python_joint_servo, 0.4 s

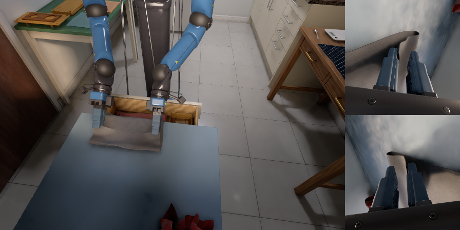R joints -22 -14 94 -32 -33 -49, 492 -120 149, 80 1 -60, -60 0 -80, 18. L joints -25 -13 93 -37 -35 -42, 492 105 149, 80 0 -60, 60 1 80, 18. Torso joints 756. Base. Camera 892 199 727, -65 -5 -76, -11 99 3
right.servo_j([-0.382, -0.248, 1.636, -0.564, -0.574, -0.849])
right.gripper.move(0.018)
left.servo_j([-0.443, -0.231, 1.618, -0.645, -0.608, -0.735])
left.gripper.move(0.018)
torso.move(0.756)
base.move(0.000, 0.000, 0.000)

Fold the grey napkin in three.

right.servo_j([-0.423, -0.316, 1.713, -0.639, -0.582, -0.764])
right.gripper.move(0.022)
left.servo_j([-0.487, -0.299, 1.705, -0.705, -0.639, -0.676])
left.gripper.move(0.022)
